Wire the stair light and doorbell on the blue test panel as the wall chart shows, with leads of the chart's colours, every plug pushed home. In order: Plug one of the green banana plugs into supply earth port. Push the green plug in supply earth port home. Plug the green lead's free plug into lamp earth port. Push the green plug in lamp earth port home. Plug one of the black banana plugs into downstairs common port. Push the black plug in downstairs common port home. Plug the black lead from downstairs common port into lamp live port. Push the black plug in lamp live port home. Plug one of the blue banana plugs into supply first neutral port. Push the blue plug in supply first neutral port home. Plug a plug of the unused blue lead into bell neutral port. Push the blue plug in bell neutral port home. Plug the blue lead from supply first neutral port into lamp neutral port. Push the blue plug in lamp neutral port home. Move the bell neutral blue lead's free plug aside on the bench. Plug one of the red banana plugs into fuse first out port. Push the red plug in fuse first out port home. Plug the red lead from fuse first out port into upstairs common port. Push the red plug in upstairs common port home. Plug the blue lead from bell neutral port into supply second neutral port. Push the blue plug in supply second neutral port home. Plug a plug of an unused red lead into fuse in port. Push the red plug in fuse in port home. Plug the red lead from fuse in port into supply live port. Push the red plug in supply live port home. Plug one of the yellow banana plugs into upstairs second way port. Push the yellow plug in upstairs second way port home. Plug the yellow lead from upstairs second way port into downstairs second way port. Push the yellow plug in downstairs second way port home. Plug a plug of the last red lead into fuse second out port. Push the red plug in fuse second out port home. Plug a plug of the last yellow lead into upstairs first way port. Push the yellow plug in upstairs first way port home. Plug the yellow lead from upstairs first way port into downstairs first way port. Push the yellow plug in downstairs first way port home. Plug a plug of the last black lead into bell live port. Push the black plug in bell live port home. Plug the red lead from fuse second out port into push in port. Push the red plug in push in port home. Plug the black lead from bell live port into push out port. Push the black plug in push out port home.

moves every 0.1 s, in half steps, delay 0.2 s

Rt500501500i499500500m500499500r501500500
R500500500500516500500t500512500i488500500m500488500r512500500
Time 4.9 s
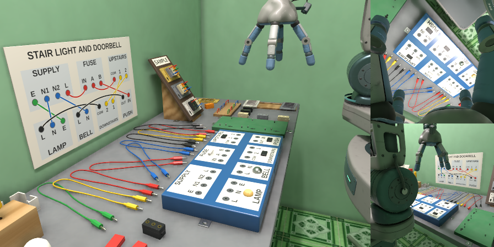C519 R565528452500600500458500409160t500407658i593500658m500593658r407500658e627472440

R500500500500540500500
R500500500500568500500t500511499i489500499m500489499r511500499
R500500500500588500500t500510499i490500499m500490499r510500499
R500500500500600500500t500511500i489500500m500489500r511500500
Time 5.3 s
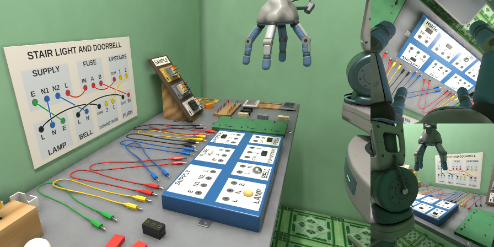C519 R565528452500600500429500430142t500420657i581500658m500581658r419500658e628472439

R501500499500602500500t500513500i488500500m500488500r512500500e520500502
R501498499500602500500t500513500i488500500m500488500r512500500
R501498501500602500500t500512500i488500500m500488500r512500500
R499500499500602500500t500512500i488500500m500488500r512500500
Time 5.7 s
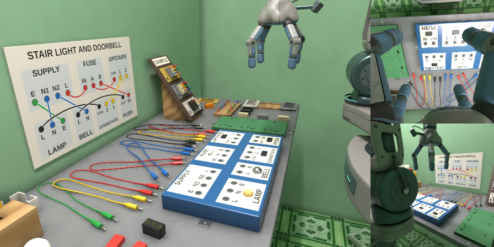C519 R565528453500600500400500498113t500435657i567500658m500567658r433500658e632472439

R499500499500602500500t500512500i488500500m500488500r512500500
R500498500500602500500t500512500i488500500m500488500r512500500e511498505
R500498500501602501500t500512500i488500500m500488500r512500500
R500498500501602501500t500512500i488500500m500488500r512500500
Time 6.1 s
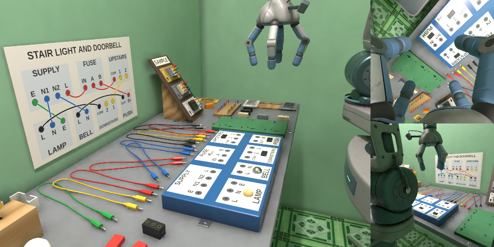C519 R564528452500600500420500560088t500448657i555500658m500555658r445500658e634472439

R500498500501602501500t500512500i488500500m500488500r512500500
R500498500500592500500t500512500i488500500m500488500r512500500
R500500500500576500500t500512500i487500500m500487500r513500500
R500502500500548500500t500510500i487500500m500487500r513500500
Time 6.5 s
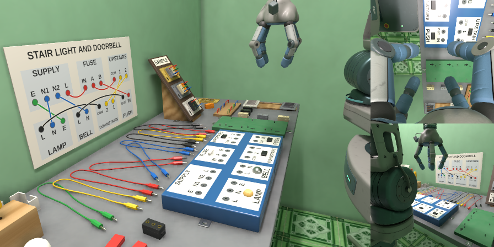C519 R565528452500600500480500598059t500463657i542500658m500542658r458500658e635472439

R500502500500520500500t500505500i489500500m500489500r512500500
Rt500503500i494500500m500494500r506500500
Ri498500499m500498499r502500499
Rt500508497i490500496m500490496r510500496
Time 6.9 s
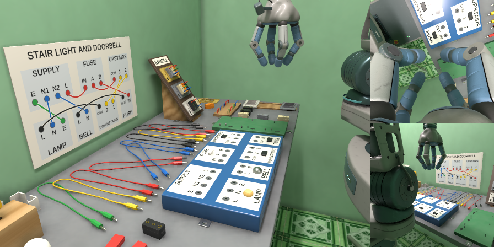C519 R565528452500600500502500600037t500472658i529500658m500529658r472500658e635472439

R500494500t500504498i492500497m500492497r508500497
R500482500t500508496i486500494m500486494r515500494e500482503
R500470500t500496502i504500502m500504502r496500502e500466503
R500464500e500462500
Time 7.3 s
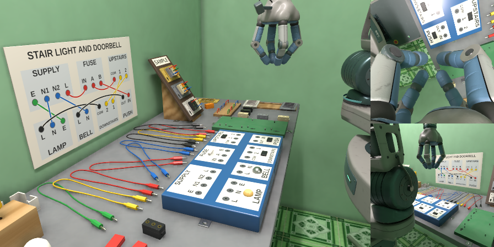C519 R565526452500600500502500600023t500478655i520500654m500520654r480500654e635471439

R499474499e500474500
R500490500
hold
hold
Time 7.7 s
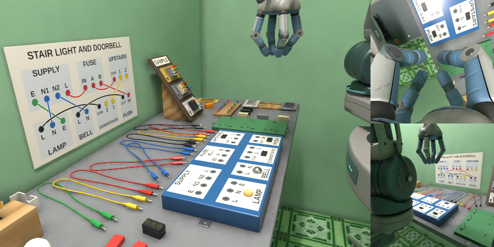C519 R565521452500600500502500600033t500474658i526500657m500526657r474500657e635465439

hold
hold
B500500502
B499500511
B498500526
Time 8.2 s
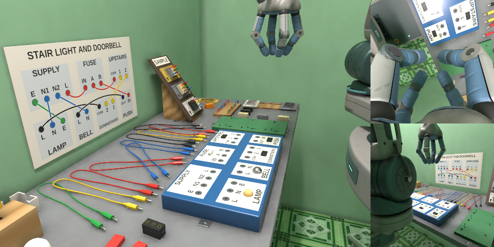C519 R565521452500600500501500600033t500474658i526500657m500526657r474500657e635465439

R499500499 B496500542
B495500554
B495500563
R499500499 B495500569
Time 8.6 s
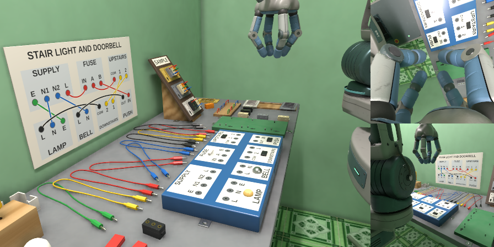C519 R560521443500600500490500600033t500474658i526500657m500526657r474500657e631465438

B494500572
B493500572
B494500569
B495500562
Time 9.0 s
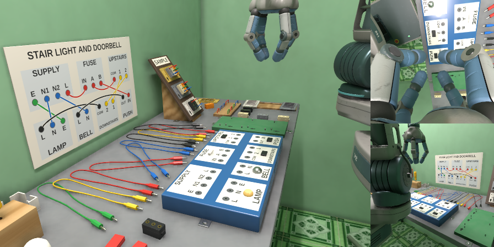C519 R553521424500600500470500595033t500474658i526500657m500526657r474500657e624465434

B495500552
R501500501 B496500540
B498500526
B500500511
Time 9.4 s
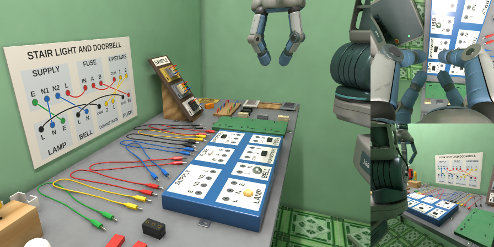C519 R551521408500600500454500589033t500474658i526500657m500526657r474500657e619465430

R499500501 B508500505
B522500508
B537500516
R493502499 B548501522
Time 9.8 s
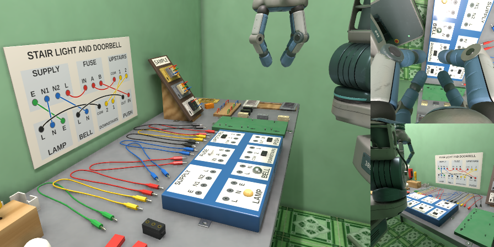C519 R545521404499600500451500587034t500474658i526500657m500526657r474500657e614465429

B551501524
B547501521
B537500516
B522500510
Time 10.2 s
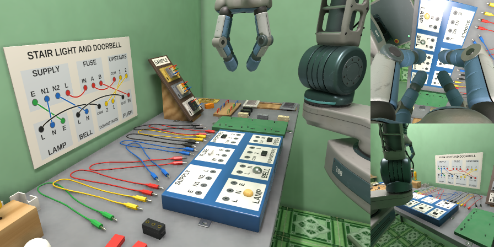C519 R525521396500600500446500584034t500474658i526500657m500526657r474500657e591465424

hold
hold
hold
hold
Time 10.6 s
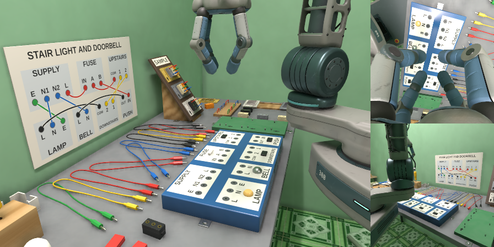C519 R520521393500600500444500583034t500474658i526500657m500526657r474500657e585465422

hold
R500500500
R493500499500502500500
R484502496500506500500
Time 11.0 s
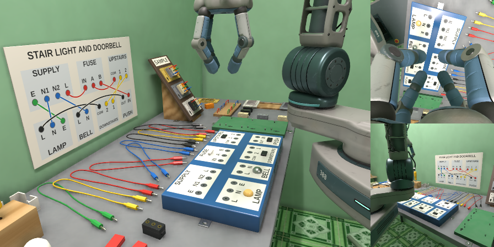C519 R520521393500600500444500583034t500474658i526500657m500526657r474500657e585465422

R476504493500510500500
R467506494500514500500
R459506491500518500500
R452508490500520500500
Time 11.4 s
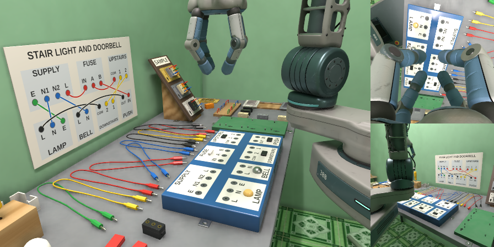C519 R515521392500600500450500587034t500474658i526500657m500526657r474500657e581465420

R446512487501522501500e457500467
R440514484501526501500e454500461
R435516482501528501500e448500459
R430520483501532501500e444502457
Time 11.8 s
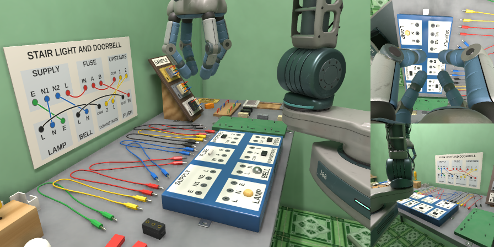C519 R504523390500600501465499594034t500474658i526500657m500526657r474500657e571465413

R427520483501534501500e441504455
R426522479501536501500e438504452
R425524478500538503500e438504449
R426526479500538503500e439506448
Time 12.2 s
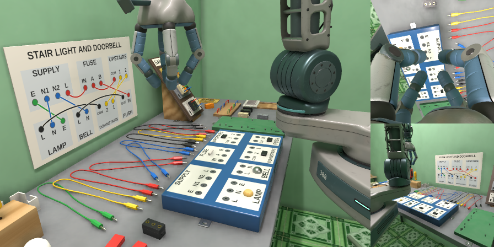C519 R486528385500600501493499600034t500474658i526500657m500526657r474500657e558466404

R427528480500540503500e438510446
R432530482501540501500e439510448
R435534482501542501500e442512448
R439536483500542503500e448514447
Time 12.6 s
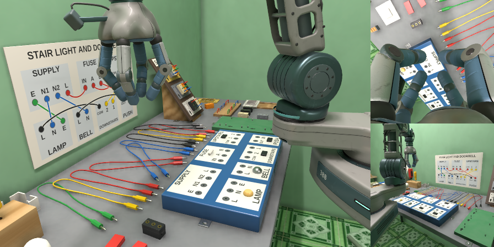C519 R473533382500600501518499598034t500474658i526500657m500526657r474500657e544468393

R446536484500542503500e452516449
R453536488501542501500e458516451
R459538491501542501500e462518456
R466538492500540503500e468518458
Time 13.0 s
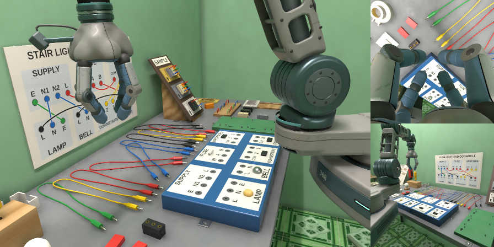C519 R461541379501600501548499588034t500474658i526500657m500526657r474500657e533471382

R473538494500538503500e474520461
R479538496501536501500e477520467
R483538500500536500500e481520471
R489536503499534501500e487520473
